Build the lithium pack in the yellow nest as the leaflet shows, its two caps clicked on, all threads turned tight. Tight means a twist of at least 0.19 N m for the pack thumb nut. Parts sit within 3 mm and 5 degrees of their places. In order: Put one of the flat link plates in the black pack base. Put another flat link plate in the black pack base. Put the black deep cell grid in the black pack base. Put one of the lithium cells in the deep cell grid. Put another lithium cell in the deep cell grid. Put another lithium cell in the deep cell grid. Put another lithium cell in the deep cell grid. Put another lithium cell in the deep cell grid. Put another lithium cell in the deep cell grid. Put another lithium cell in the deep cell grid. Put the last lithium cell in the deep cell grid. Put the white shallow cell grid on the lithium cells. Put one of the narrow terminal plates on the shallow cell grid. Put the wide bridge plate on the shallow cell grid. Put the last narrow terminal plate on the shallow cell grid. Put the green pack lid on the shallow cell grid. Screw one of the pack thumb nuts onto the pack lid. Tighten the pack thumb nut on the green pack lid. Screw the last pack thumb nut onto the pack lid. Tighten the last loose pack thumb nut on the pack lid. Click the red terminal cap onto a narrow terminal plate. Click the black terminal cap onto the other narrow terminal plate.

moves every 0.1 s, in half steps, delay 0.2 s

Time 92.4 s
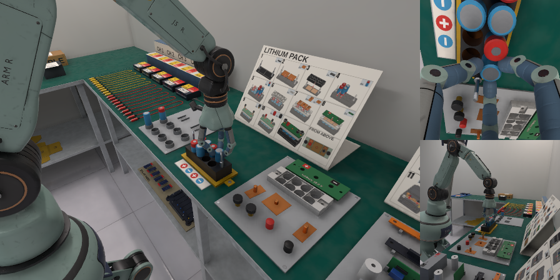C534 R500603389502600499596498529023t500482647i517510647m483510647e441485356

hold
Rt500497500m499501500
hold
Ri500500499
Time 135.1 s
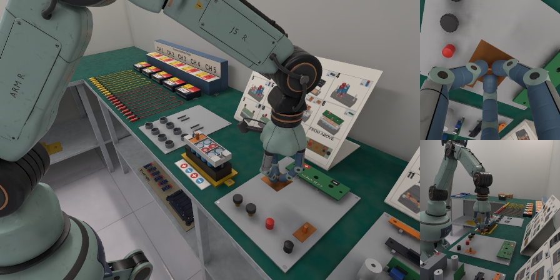C534 R532594357501600501582499557006t500489647i509506647m491505646e455491346

R427494572499496502500
R424498572
R424500572
R425500570500498500500
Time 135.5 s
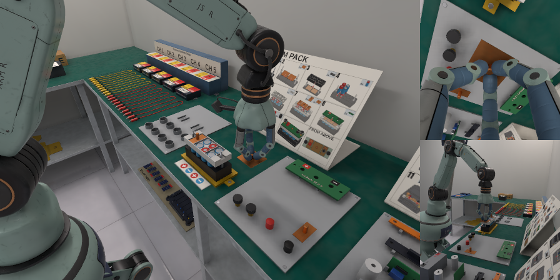C534 R515590373501600500581500559006t500489647i509506647m491505646e444485350

R424500572
R428500570502498501500
R431504565502498501500
R440508559502498501500
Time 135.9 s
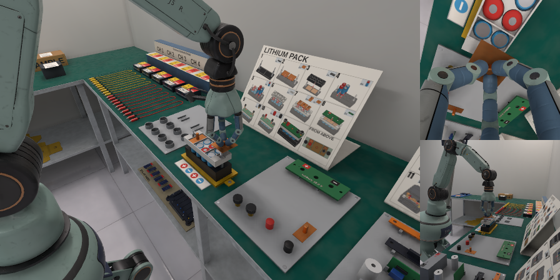C534 R498591389501600500580500560006t500489647i509506647m491505646e435482352

R461522537502496501500
R486530515
R498520503
R500506500
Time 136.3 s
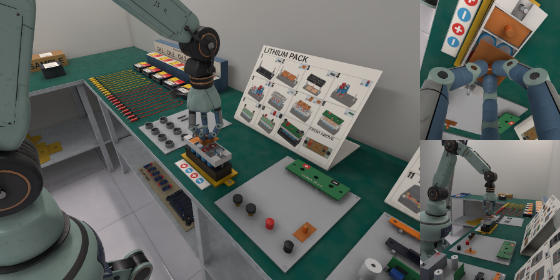C534 R492595395501600500579499561006t500489647i509506647m491505646e434482354

hold
Ri494494496
R500502500
R500508500502500501500
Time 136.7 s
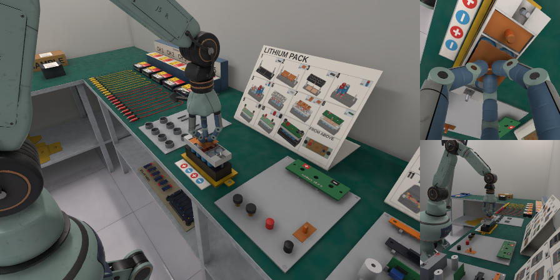C534 R491596395500600500579499561006t500489647i509506647m491505646e434482354

R498514499503498502500
R498516499
R498514499
R500508500
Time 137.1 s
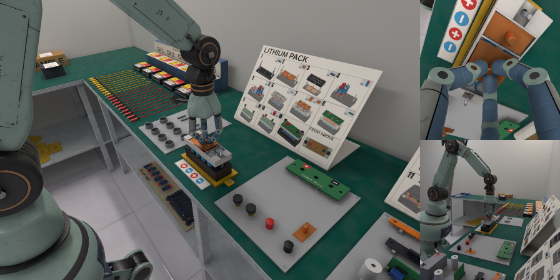C534 R491598395499600502579499562006t500489647i509505647m491505646e435483355

hold
R500500500
hold
Rt500505498i495496497m504497498
Rt500502499i498499499m501499499
Rt500499500i501501500m499501500
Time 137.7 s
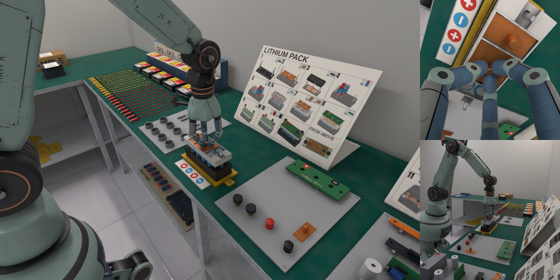C534 R491599395499600502579499562006t500489647i510505647m491505646e436483355

Rt500497500i503501500m497502500
Rt500495500i504502500m496502500
hold
Rt500498500
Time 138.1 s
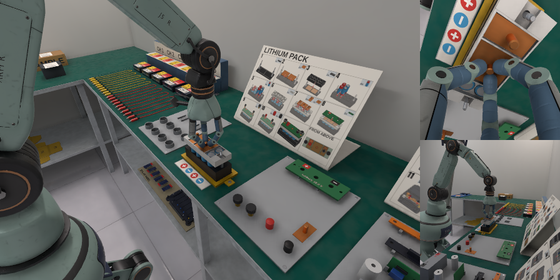C534 R491599395499600502579499562012t500485647i512507647m488507646e436483355

hold
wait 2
R502478497
R509458489
R531462463500498500500
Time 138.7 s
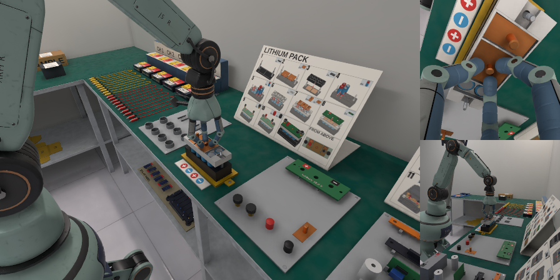C534 R491599395499600502579499562017t500483647i514508647m486508647e435483354

R556478436t500499500i501501500m498501500
R570490422498496499500
R573498418498496499500
R572506420498496499500
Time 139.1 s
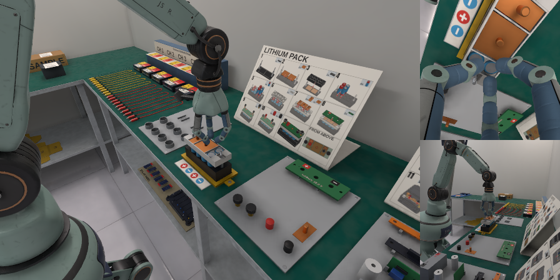C534 R500592385499600502578499563018t500483647i515508647m486508647e436482351

R574510420498496499500
R572516420498496499500
R573520418498496499500
R572522420498496499500
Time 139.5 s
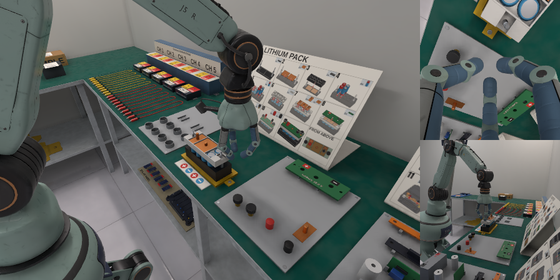C534 R516593368499600502576499565019t500482647i515509647m484509647e446486348

R572522420498496499500
R573522418498496499500
R570524419498496499500
R569526421499496497500
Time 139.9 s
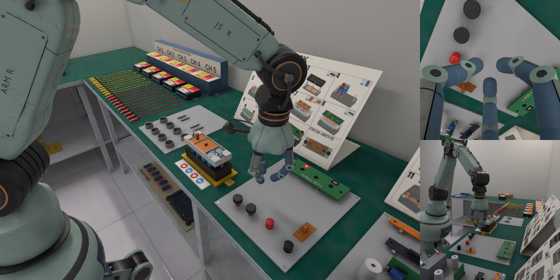C534 R531598350499600501574500567019t500482647i515509647m484509647e458493343

R563528429499496497500
R542536454498496499500
R523540477498496499500
R507526493
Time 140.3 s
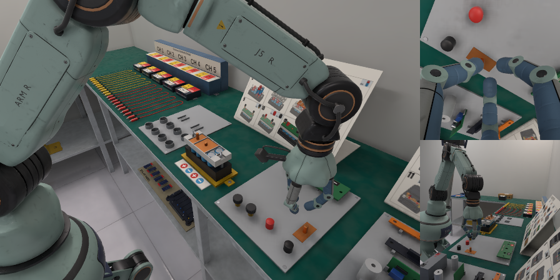C534 R545604334500600501572500570019t500482647i515509647m484509647e469502337

R501508498
hold
hold
R500512500500498500500
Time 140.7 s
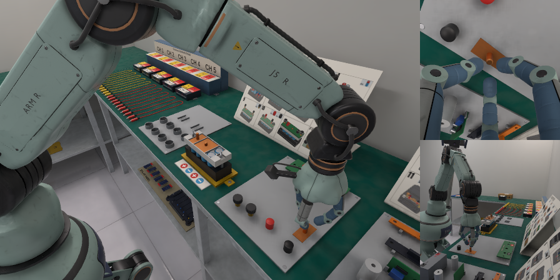C534 R547608332500600501571500571019t500482647i515509647m484509647e471504337

R500524500500496500500
R500530500500496500500
R500528500t500506500i495497500m505497500
R500522500
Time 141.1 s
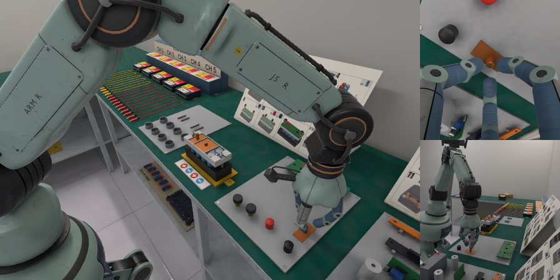C534 R547612332500600500569500572019t500482647i515509647m484509647e473506337

R500512500t500506500i495497500m505497500
R499504502t500506500i494497500m505497500
Rt500506499i494497499m505497499
Rt500502499i497498498m503499499
